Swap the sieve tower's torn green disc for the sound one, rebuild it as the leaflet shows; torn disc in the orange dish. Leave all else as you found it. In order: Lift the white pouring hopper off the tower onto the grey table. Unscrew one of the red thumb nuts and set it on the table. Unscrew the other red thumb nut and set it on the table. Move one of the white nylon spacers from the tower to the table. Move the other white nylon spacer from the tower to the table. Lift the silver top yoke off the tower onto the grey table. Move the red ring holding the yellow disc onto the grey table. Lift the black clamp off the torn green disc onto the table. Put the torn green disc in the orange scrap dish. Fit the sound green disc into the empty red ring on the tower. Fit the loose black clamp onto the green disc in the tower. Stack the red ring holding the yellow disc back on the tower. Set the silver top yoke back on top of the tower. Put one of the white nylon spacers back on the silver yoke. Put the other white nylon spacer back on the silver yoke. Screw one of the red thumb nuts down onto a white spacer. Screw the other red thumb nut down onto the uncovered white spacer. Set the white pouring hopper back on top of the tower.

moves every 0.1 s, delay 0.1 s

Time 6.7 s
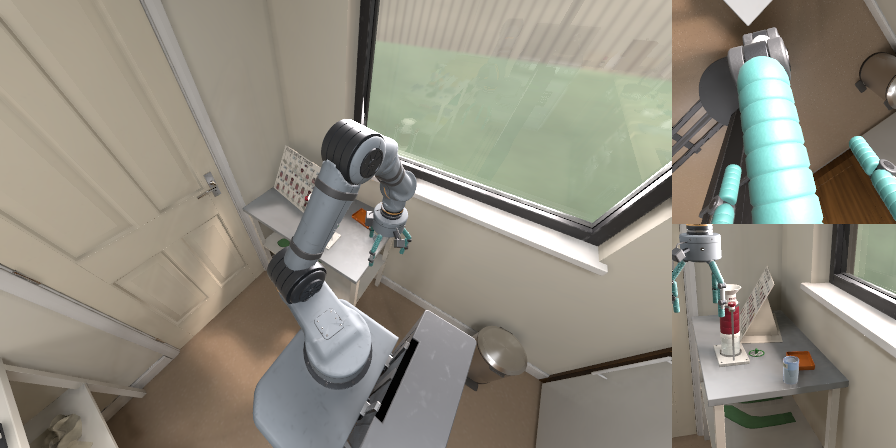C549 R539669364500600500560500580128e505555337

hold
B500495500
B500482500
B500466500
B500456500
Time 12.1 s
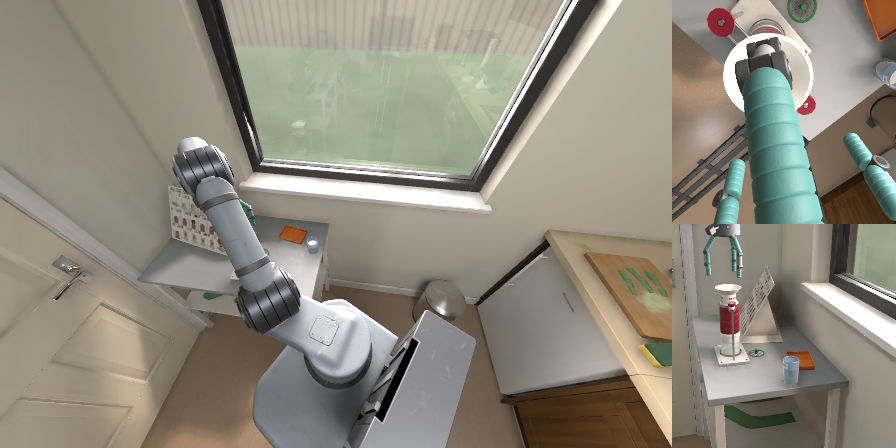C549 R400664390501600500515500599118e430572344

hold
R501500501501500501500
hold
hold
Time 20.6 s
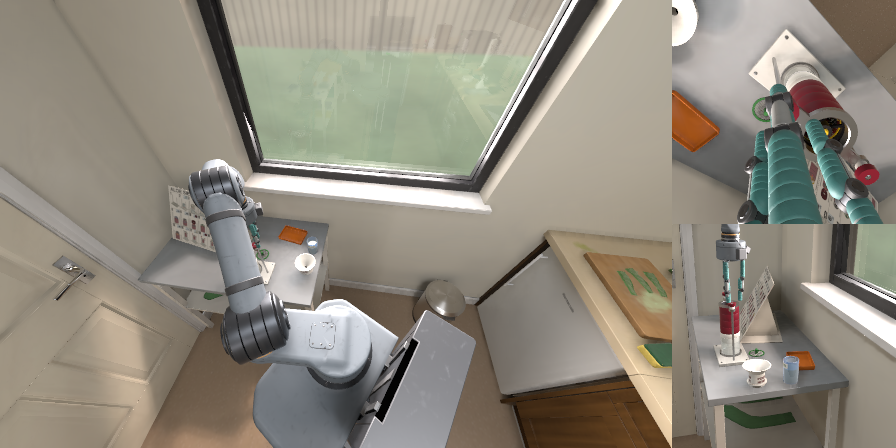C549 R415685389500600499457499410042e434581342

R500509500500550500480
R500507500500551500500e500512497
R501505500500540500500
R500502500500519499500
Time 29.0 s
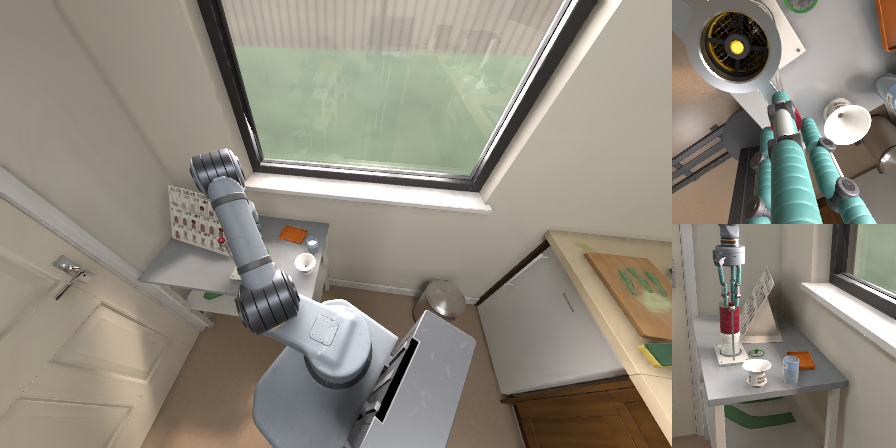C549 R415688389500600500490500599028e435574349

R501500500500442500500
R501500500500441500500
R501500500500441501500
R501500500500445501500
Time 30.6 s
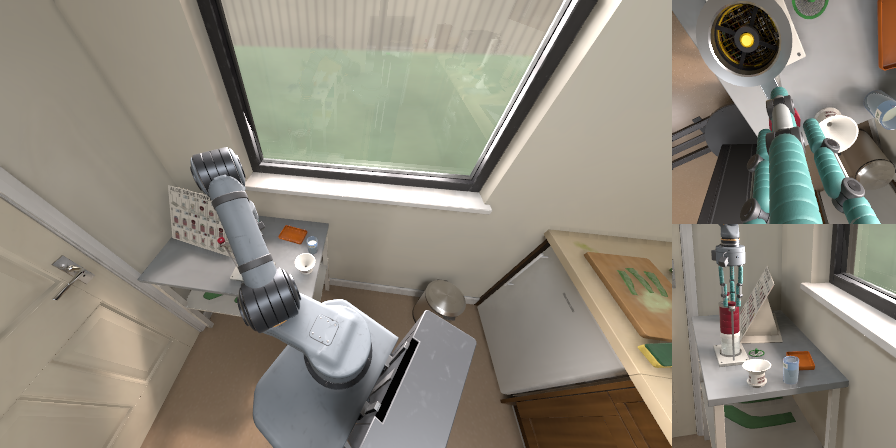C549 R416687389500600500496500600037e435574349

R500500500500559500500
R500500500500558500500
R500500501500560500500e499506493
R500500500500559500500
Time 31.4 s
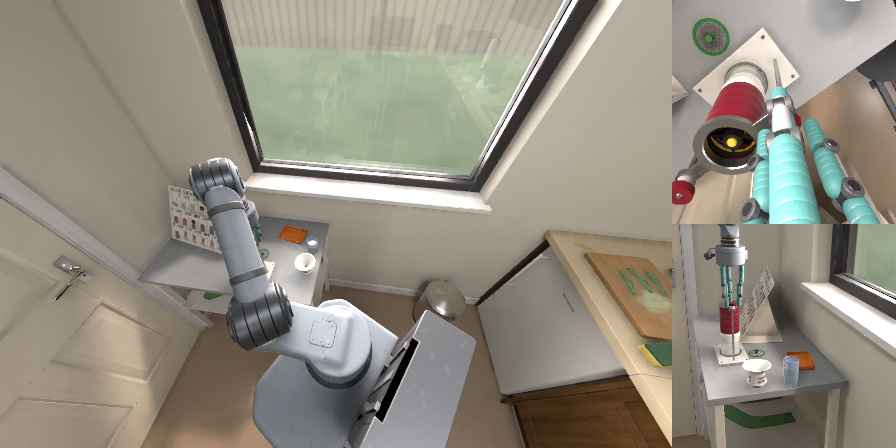C549 R415688389500600500598500482037e434578345

R500500500500559499500
R500500499500558499500
R500500500500559500500
R500500500500558500500
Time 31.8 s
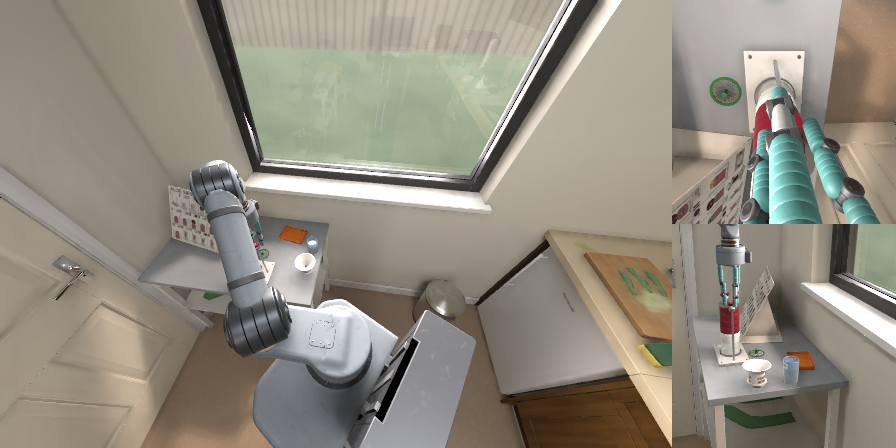C549 R416688389500600500537500407037e434580344

R500500501500558500500e500508494
R500500500500560499500
R499500499500559499500
R500500500500550500485
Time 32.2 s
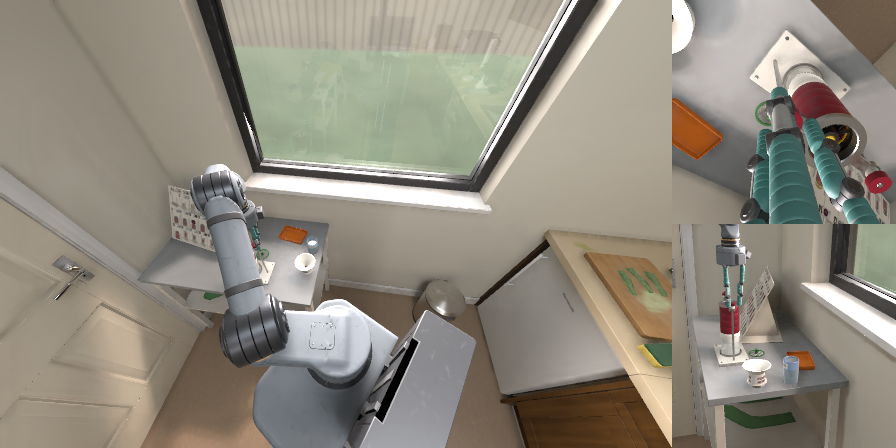C549 R415688389500600500461500408037e434582342

R500500500500509500500
R500500500500465500500
R500500500500444500500
R501500501500441500500
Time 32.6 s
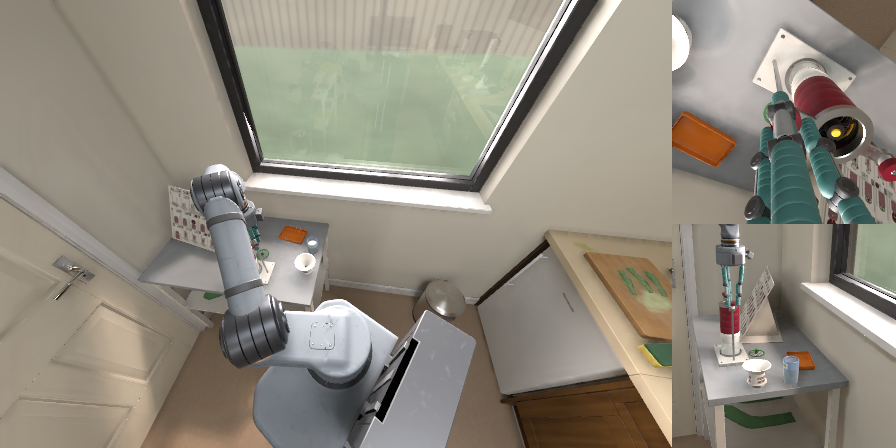C549 R415688389500600500467500406028e434583342

R501500501500440500500
R501500500501441501500
R501500500500441501490
R501500500500441500500
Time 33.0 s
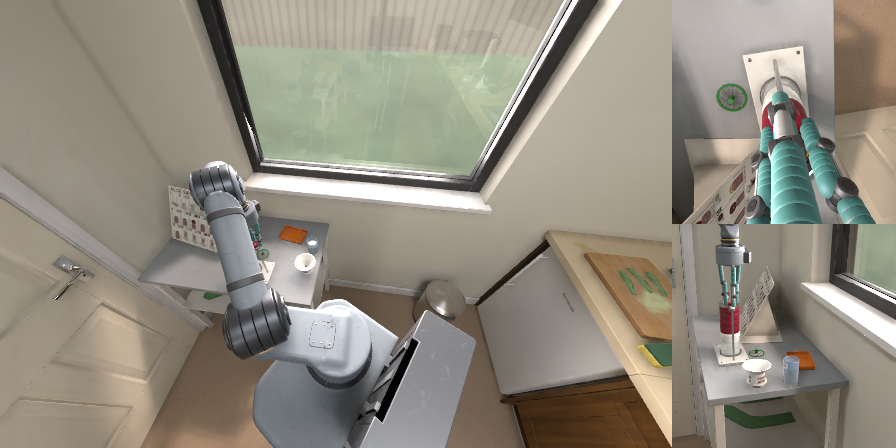C549 R416688389500600500553500415028e434580343

R501500500500441500500
R501500500500441500500
R501500500500440500500
R501500501500441501500e502498502
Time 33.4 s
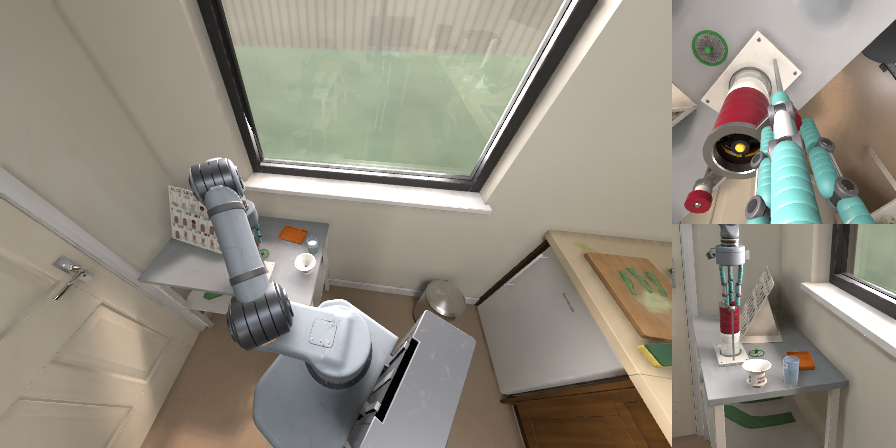C549 R415688389500600500599500488027e434578345

R501500501500441501500
R501500500500441501500
R501500500500441500500
R501500500500442500500
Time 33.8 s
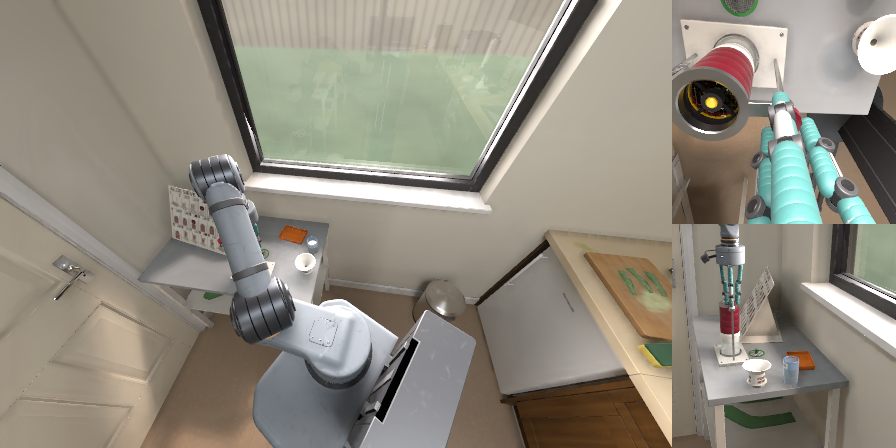C549 R416687389500600500571500570027e435576347

R501500500500441501500
R501501501500441501500
R501500500500441501500
R501500500500442501500
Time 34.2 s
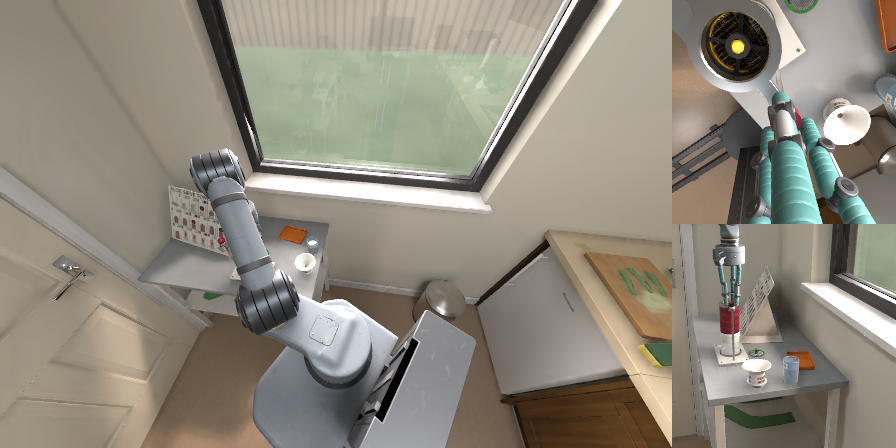C549 R415687389500600500490500599027e435574349

R501500500500441500500
R501500500500441500500
R501500500500441501500
R501500500500445501500
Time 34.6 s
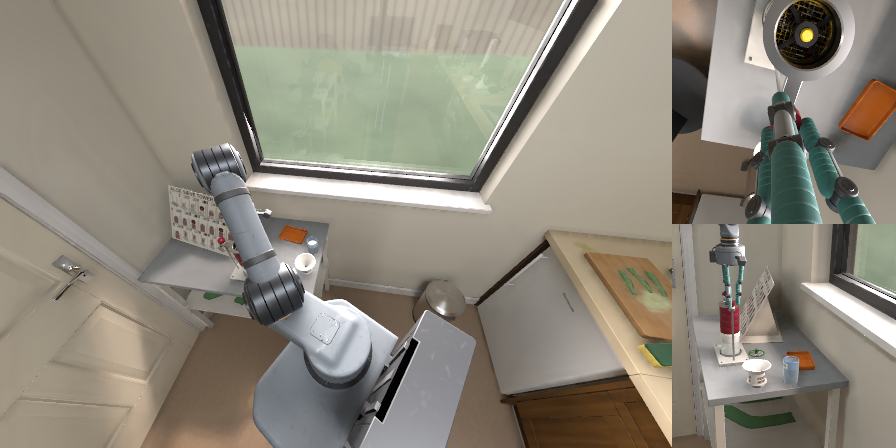C549 R415687389500600500416500555027e436572351

R501500500500466500500
R501500500500488500500
hold
hold
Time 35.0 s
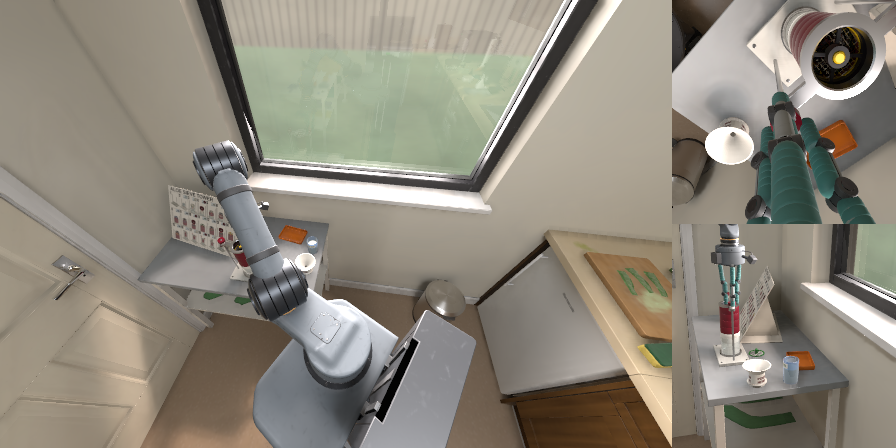C549 R415687389500600500401500516027e436572352

R501501500500525500510
R501501500500550500500e497505495
R500500500500559500500
R499500500500560500500
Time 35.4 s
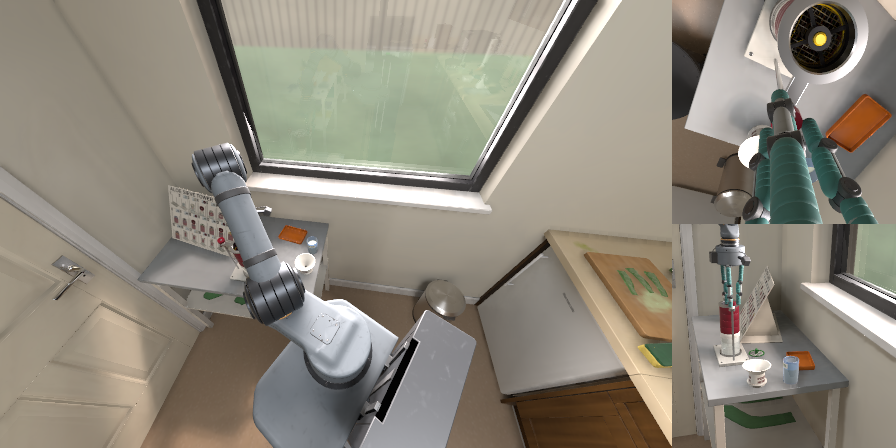C549 R416687388500600500419500559035e436572351

R499500500500559500500
R500500501500559500500
R500500500500559500500
R500500500500559500500
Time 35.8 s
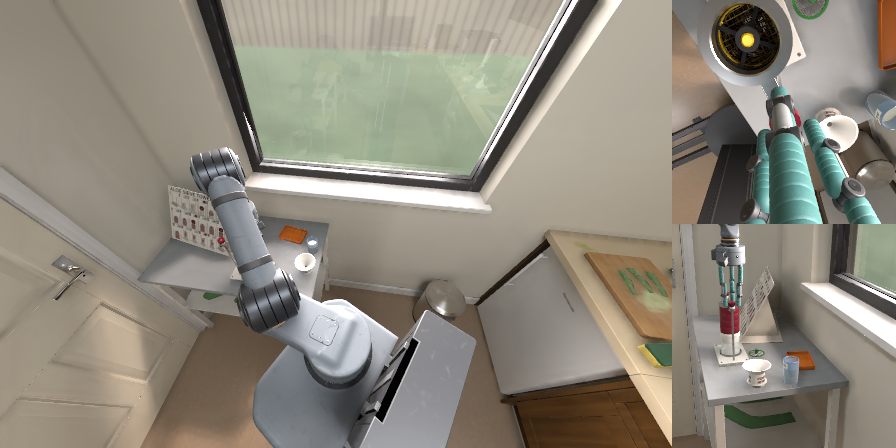C549 R415687389500600500496500600037e435574349

R500500500500559500500
R500500500499559500500
R500500500500559500500
R500500500500559500500e498508494
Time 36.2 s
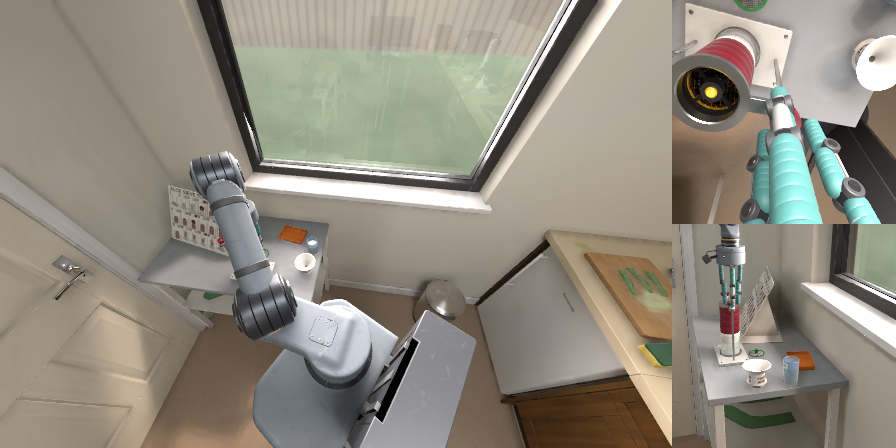C549 R416687389500600500575500566037e435575348

R500500500500559500500
R500500499500559499500
R500500500500560499500
R500500501500559500500
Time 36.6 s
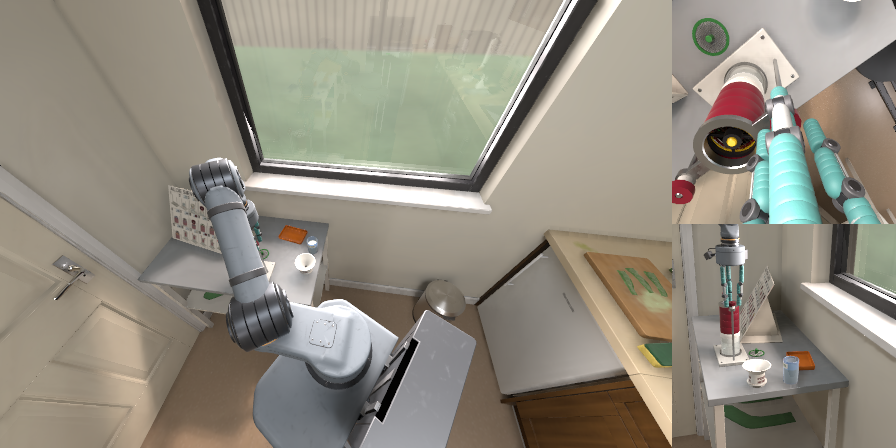C549 R416687389500600500598500482037e434578345

R500500501500558500500
R500500500500559500500
R500500500500559500500
R500500500500559500500
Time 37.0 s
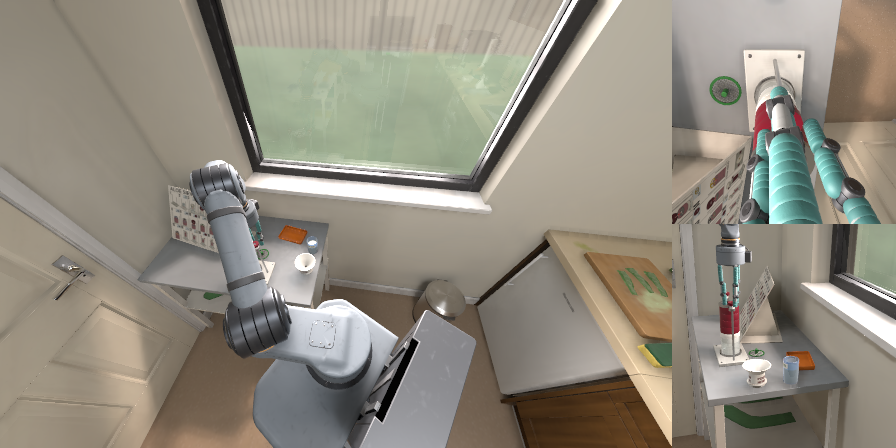C549 R416687389500600500548500412037e434580344

R499500500500559499500
R500500500500559499500
R500500500500559500500
R500500500500551500485e500507496
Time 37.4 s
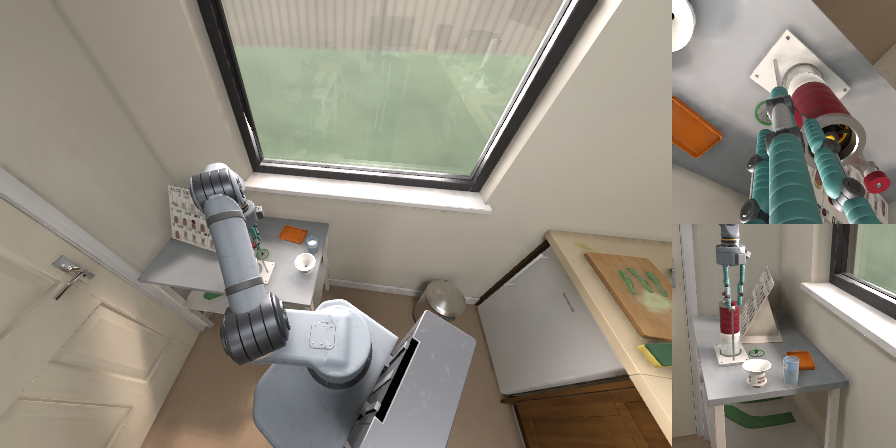C549 R416687389500600500462500408037e434581342

R500500499500509500500
R500500500500465500500
R500500501500445500500
R500500501500440500500
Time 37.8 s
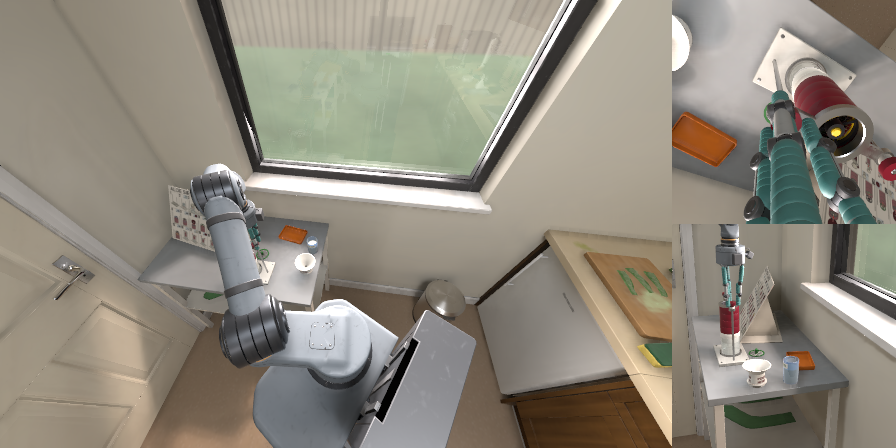C549 R416687389500600500467500406030e434582342

R501500500501441500500
R501500500500441501500
R501500500500441500490
R501500500500441500500
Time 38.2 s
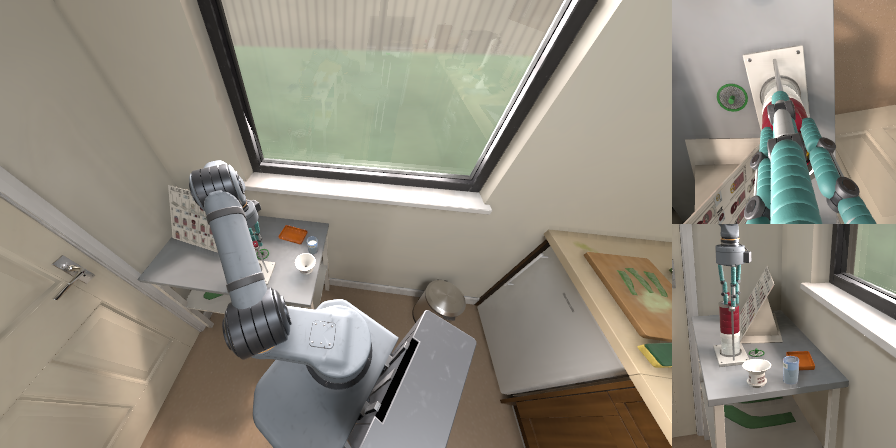C549 R416687389500600500553500415029e434580343

R501500500500441501500
R501500500500441500500
R501500500500441500500e500498503
R501500501500441501500
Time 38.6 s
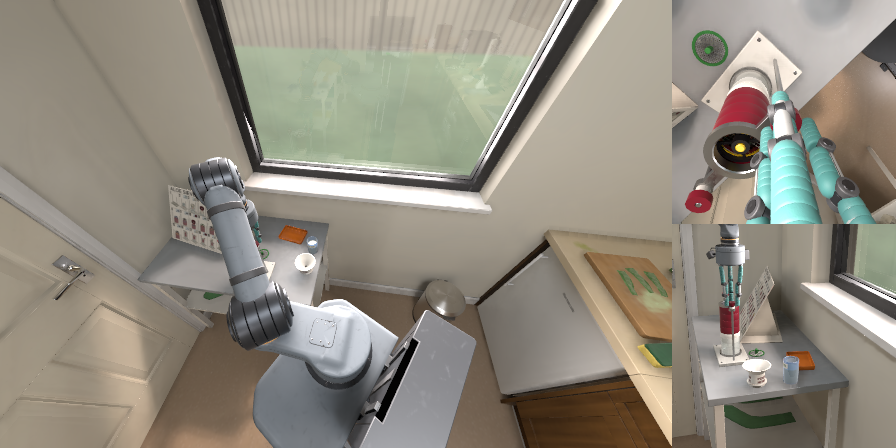C549 R415687389500600500599500488028e434577345

R501500500500441500500
R501500501500441500500
R501500500500441501500
R501500500500441501500
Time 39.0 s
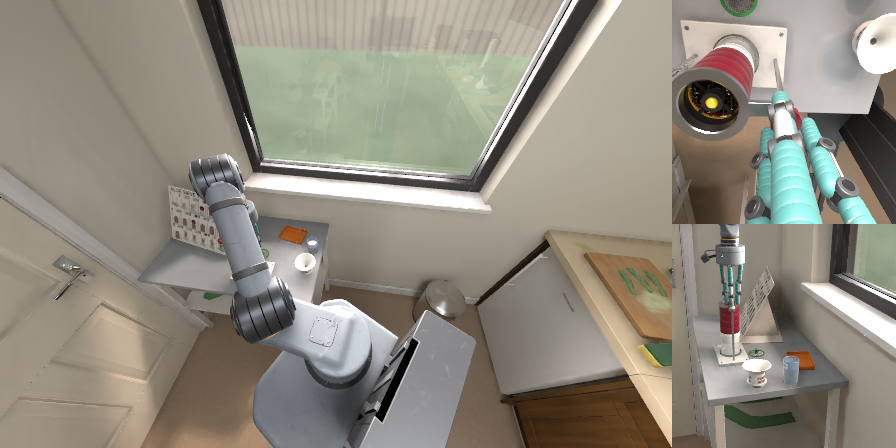C549 R415687389500600500564500577028e435575347

R501500500500441500500
R501500500500440500500
R501500500500440500500
R501500500500441501500
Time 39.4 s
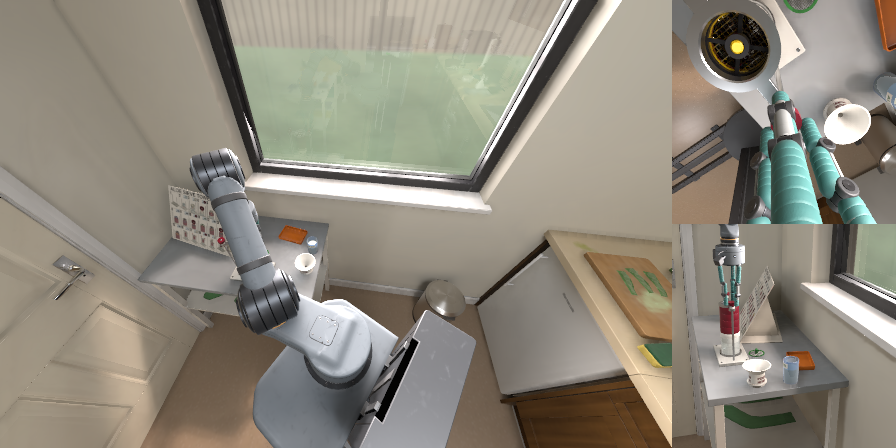C549 R415687389500600500490500600028e435574349

R501500500500441501500
R501500500500441500500
R501500500500441500500e501500502
R501500500500445500500
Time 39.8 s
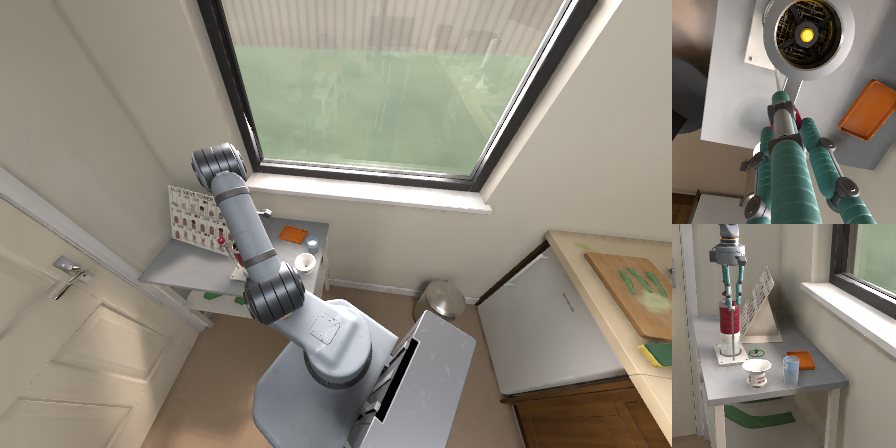C549 R415687388500600500416500554028e436572351

R501500500500467500500
R501500500500488500500
hold
hold
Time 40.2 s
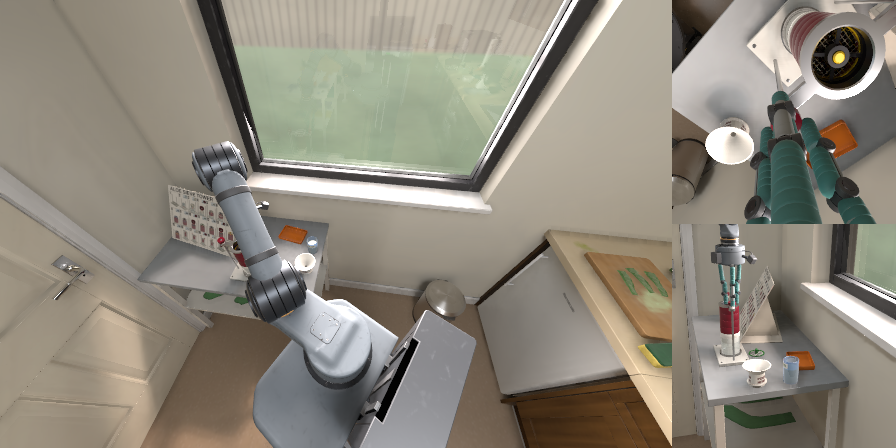C549 R415687388500600500401500516028e436572351

R501500500500525500510
R501500500500550500508
R500500500500560500500
R500500501500560500500
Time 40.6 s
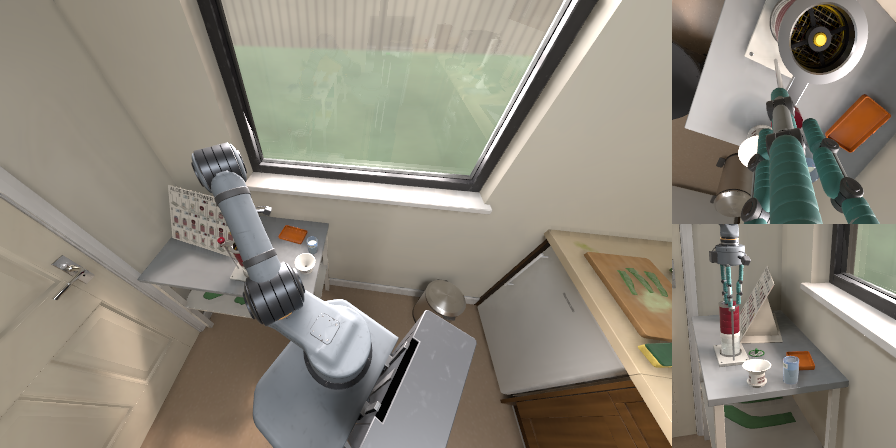C549 R416687389500600500427500568037e436572350

R499500500500558500500
R499500500500559500500
R500500500500559500500
R500500500500560500500
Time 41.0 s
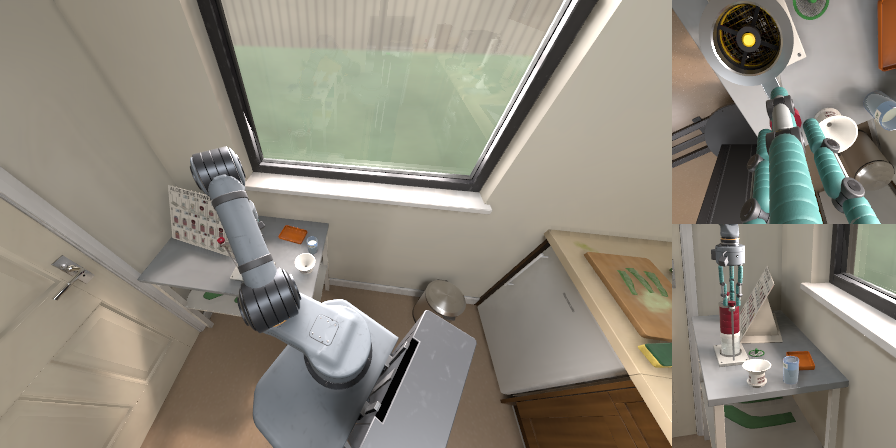C549 R416687389500600500508500600037e435574349

R500500500499559500500
R500500500499559500500e498508495
R500500500500559499500
R500500499500559499500
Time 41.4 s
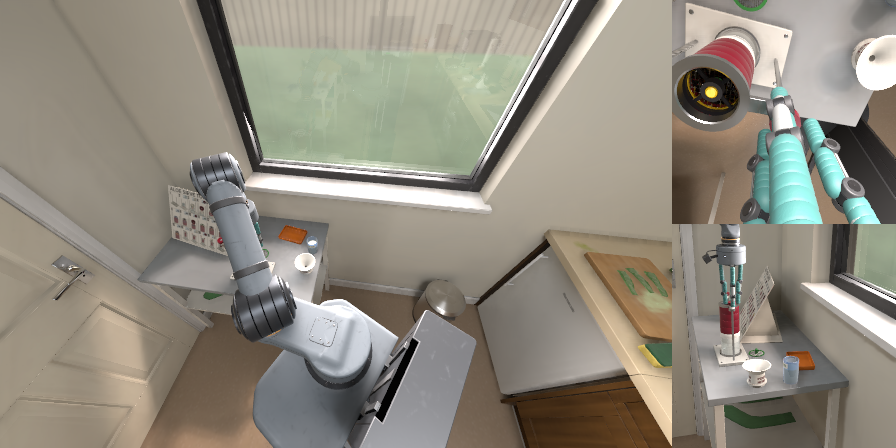C549 R416687389500600499582500557037e434576346

R500500500500559500500
R500500501500559500500
R500500501500558500500
R500500500500559499500
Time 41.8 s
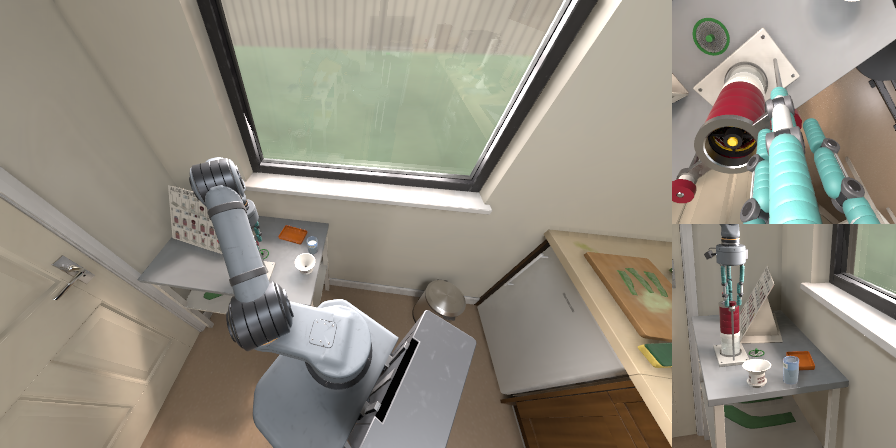C549 R415687389500600499598500482037e434578345

R500500500500559499500
R499500499500559500500
R500500500500559500500
R500500500500558499500
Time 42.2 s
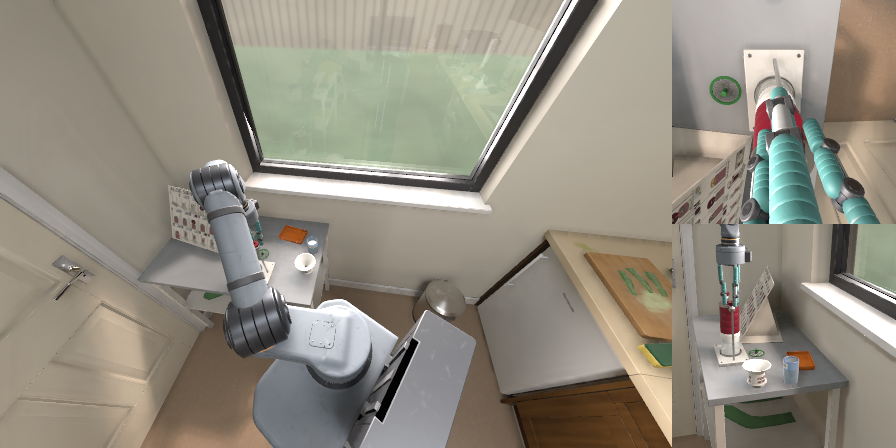C549 R415687388500600500548500412037e434579344

R500500500500559499500
R500500500500559500500e500509495
R500500500500559500500
R500500500500550499485
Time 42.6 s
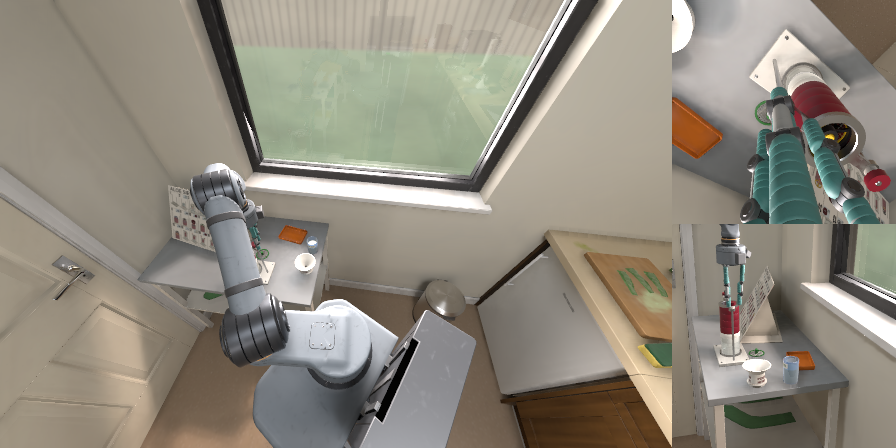C549 R416687389500600500461499408037e434582342

R500500500500509500500
R500500501500465500500
R500499501500445500500
R500499500501440500500
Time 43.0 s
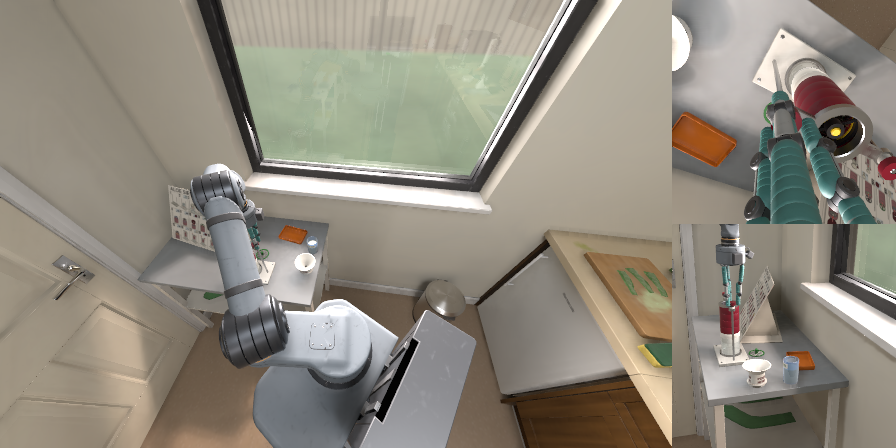C549 R415687389500600499466499406029e434582342

R501499500501440501500
R501498501500441501490
R501498501500441500500
R500498501500442500500
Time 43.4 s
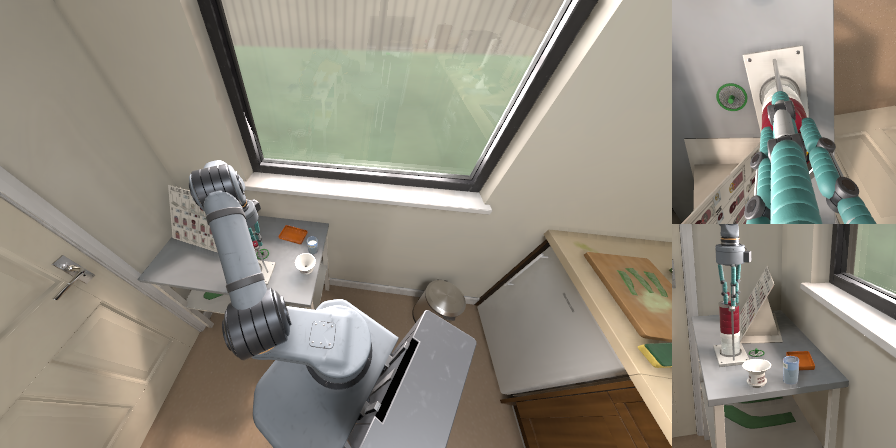C549 R416687388500600500562500422028e434579343

R500498500500441501500
R501497500500440501500
R501497500500441500500
R501497500500442500500
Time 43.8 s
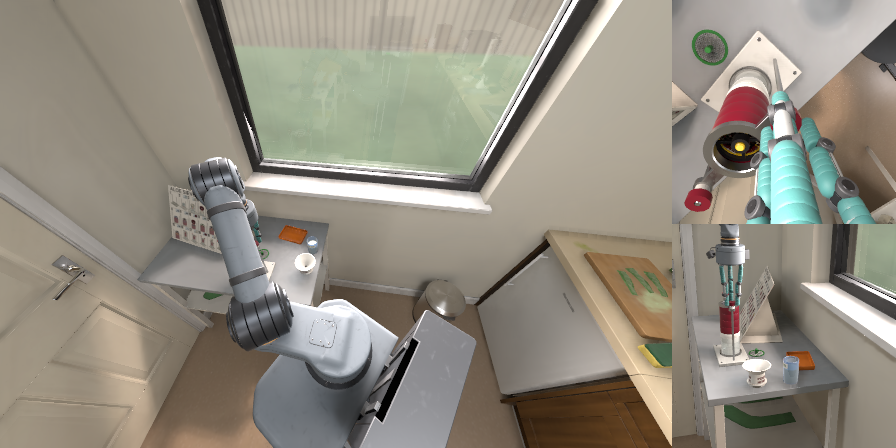C549 R416687388500600500599500489028e434577345

R501497500500441501500
R501497500500441501500e502496502
R501497500500441501500
R501497500500442501500
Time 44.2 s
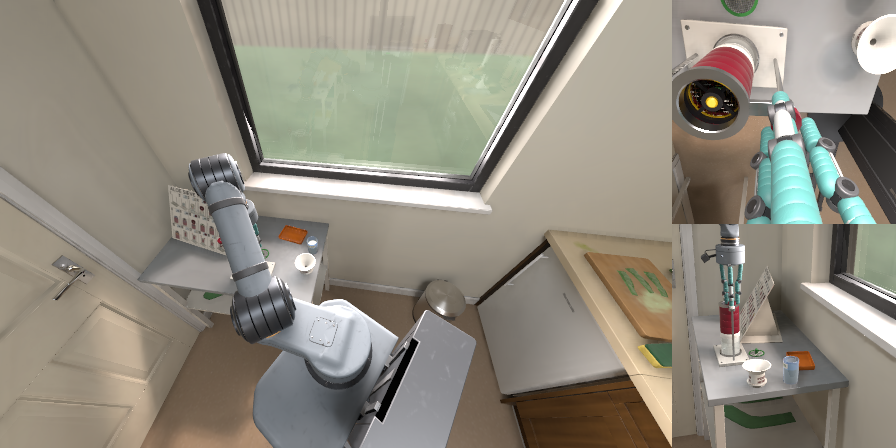C549 R416687388500600500571500570028e435575346

R501497500500441501500
R501497500500441501500
R501497500500441501500
R501497500500441501500
